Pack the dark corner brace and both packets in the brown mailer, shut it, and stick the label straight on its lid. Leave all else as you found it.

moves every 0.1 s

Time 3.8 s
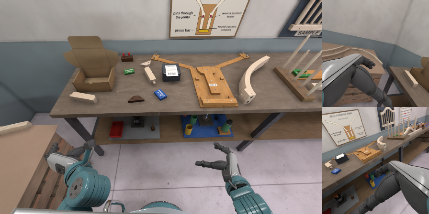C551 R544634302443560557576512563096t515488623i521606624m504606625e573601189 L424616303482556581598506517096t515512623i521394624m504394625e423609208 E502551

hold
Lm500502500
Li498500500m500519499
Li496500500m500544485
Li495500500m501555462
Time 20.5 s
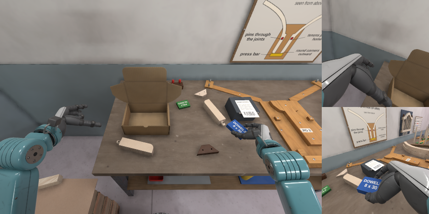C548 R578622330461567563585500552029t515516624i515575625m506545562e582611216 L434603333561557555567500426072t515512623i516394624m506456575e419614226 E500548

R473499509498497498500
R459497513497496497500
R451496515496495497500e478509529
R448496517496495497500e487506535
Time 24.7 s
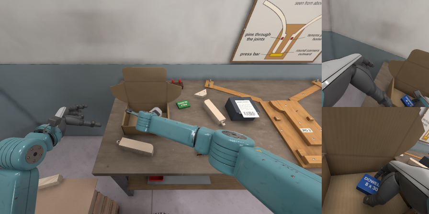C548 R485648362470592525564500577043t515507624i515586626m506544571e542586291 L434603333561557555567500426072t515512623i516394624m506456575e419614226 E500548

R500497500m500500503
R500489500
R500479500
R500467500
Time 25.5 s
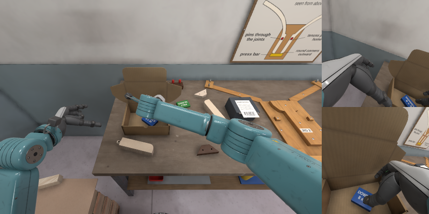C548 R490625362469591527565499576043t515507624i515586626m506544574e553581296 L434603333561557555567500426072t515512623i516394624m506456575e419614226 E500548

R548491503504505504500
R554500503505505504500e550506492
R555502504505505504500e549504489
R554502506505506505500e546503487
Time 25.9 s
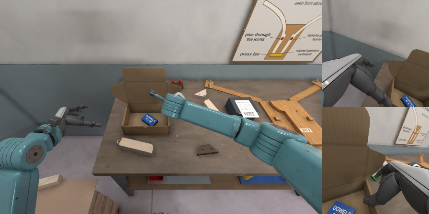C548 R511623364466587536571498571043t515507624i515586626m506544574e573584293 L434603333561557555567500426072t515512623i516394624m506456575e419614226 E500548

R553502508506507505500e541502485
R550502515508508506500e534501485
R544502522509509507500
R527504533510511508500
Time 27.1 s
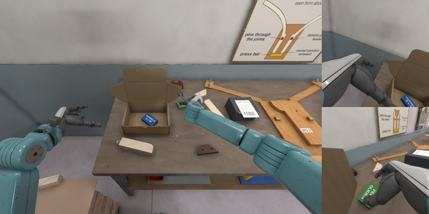C548 R534638387463567565587500550043t515507624i515586626m506544574e574590288 L434603333561557555567500426072t515512623i516394624m506456575e419614226 E500548

hold
hold
hold
R499499500
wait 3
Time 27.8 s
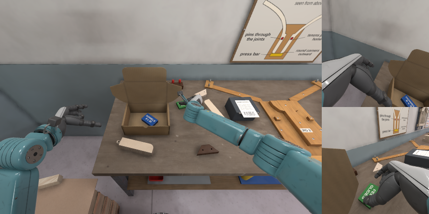C548 R534637387463567564587500550043t515507624i515586626m506544574e574590288 L434603333561557555567500426072t515512623i516394624m506456575e419614226 E500548

R498509504t500494500i500507500
R496518508t500488500i500512500
R495521508i500511500
R497519506
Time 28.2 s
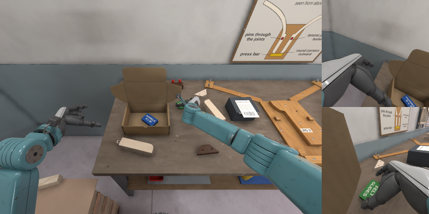C548 R532644389463567564587500550060t515496624i515598626m506544574e568590289 L434603333561558555567500426072t515512623i516394624m506456575e419614226 E500548

R498517503500501500500
R499515501
R499509501
hold
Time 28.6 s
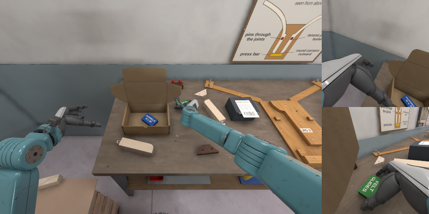C548 R532649390463567565587500549061t515495624i515599626m506544574e562591289 L434603333561557555567500426072t515512623i516394624m506456575e419614226 E500548

R500500500
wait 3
Rt500505500i500496500
hold
Rt500505500i500497500
Rt500504500i500497500
Rt500505500i500497500
Ri500497500
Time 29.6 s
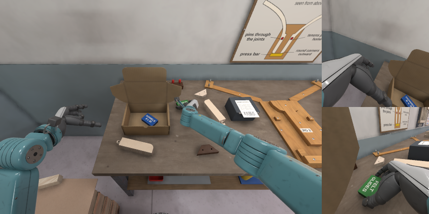C548 R532649390463567565587500549050t515503624i515592626m506544574e562591289 L434603333561557555567500426072t515512623i516394624m506456575e419614226 E500548

Rt500504500i500497500
Rt500504500i500497500
Rt500504500i500497500
Rt500502500i500499500
Rt501507500i501494500m500500498
Rt501512500i501488500m500500497
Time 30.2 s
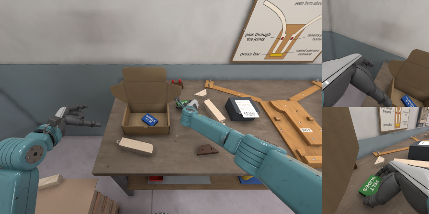C548 R532649390463567565587500549046t515506624i515590626m506544573e562591289 L434603333561557555567500426072t515512623i516394624m506456575e419614226 E500548

Rt501513500m500500497
Rt500515499i500486500m500500497
Rm500500497
Rt501514499m500500497
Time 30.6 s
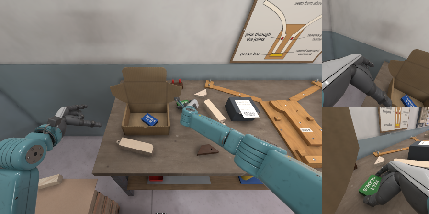C548 R532649390463567565587500549043t514508624i515589625m506544569e562591289 L434603333561557555567500426072t515512623i516394624m506456575e419614226 E500548

R500495500m500500497
R500486500
R500476500m500500497e518494503
R501468499
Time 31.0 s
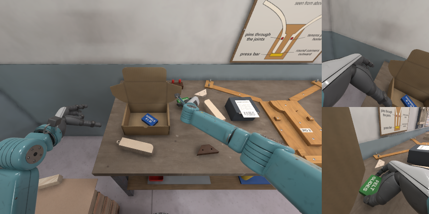C548 R532642390463567565587500549043t515508624i515589625m506544565e566590290 L434603333561557555567500426072t515512623i516394624m506456575e419614226 E500548

R501465493m500500497
R501466481
R501471468
R501478458e532503485
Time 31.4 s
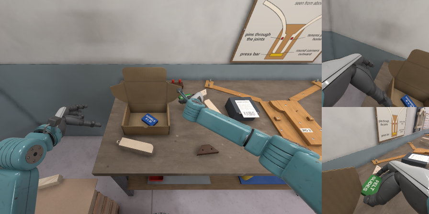C548 R532628380463567565587500549043t515508624i515589625m506544563e578589287 L434603333561557555567500426072t515512623i516394624m506456575e419614226 E500548

R501482453e530503483
R501484450e527504482
R501486454e522505484
R501488463e516504487
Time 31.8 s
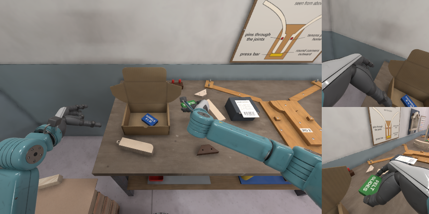C548 R533621360463567565587500549043t515508624i515589625m506544563e589591280 L434603333561557555567500426072t515512623i516394624m506456575e419614226 E500548

R501493476e509502491
R500497489
hold
hold
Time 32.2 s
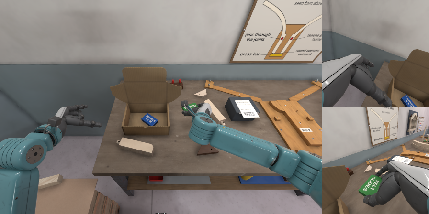C548 R533620356463567565587500549043t515508624i515589625m506544563e592592278 L434603333561557555567500426072t515512623i516394624m506456575e419614226 E500548

hold
hold
R488499501498498499500
R474498502497497497500
R461497502496496496500
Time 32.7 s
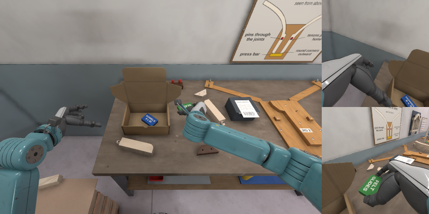C548 R526620356463570562586499552043t515508624i515589625m506544563e588592280 L434603333561558555567500426072t515512623i516394624m506456575e419614226 E500548

R453496502495495496500e462499520
R450495503494495496500e459495521
R449496503493494496500e456493519
R449496503494494496500e455492515
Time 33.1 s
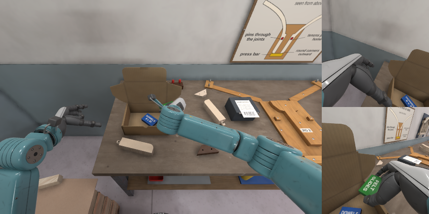C548 R504618357463577552581499558043t515508624i515589625m506544563e570591288 L434603333561558555567500426072t515512623i516394624m506456575e419614226 E500548

R450497503494495496500e454491513
R452502504493495495500e453489510
R457511507493495495500e457484509
R471524509493496495500e468481509
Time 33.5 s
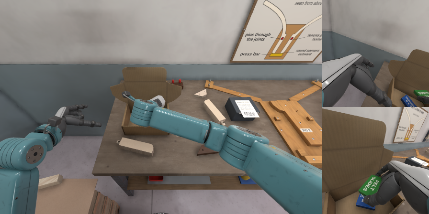C548 R485622359466584541577500564043t515508624i515589625m506544563e550586293 L434603333561557555567500426072t515512623i516394624m506456575e419614226 E500548

R487535510494499496500e478482508
R498539508496500497500e486491503
R501537504e489501497
R501531500
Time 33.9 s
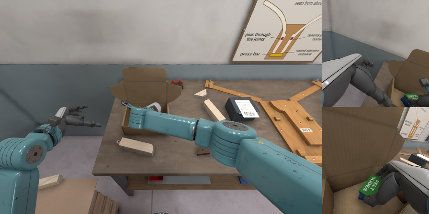C548 R484638361469588537577500564043t515508624i515589625m506544563e542581294 L434603333561558555567500426072t515512623i516394624m506456575e419614226 E500548

R502523498
R502515498
R502510499
R501505499
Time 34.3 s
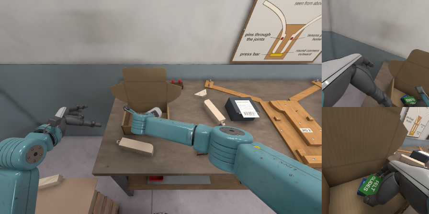C548 R484644361469587537576500564043t515509624i515588626m506544563e541584292 L434603333561557555567500426072t515512623i516394624m506456575e419614226 E500548

Rt500512499m500501500
hold
hold
Rt500506500i501493500
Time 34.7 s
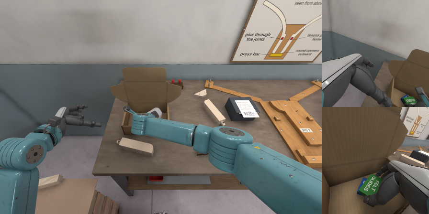C548 R484644361469587537576500564043t515509624i515588626m506545563e541584292 L434603333561557555567500426072t515512623i516394624m506456575e419614226 E500548

Rt501500500i500501500m500499500
Rt500499500
Rt500499500i499501500
Rt500498500i500501500
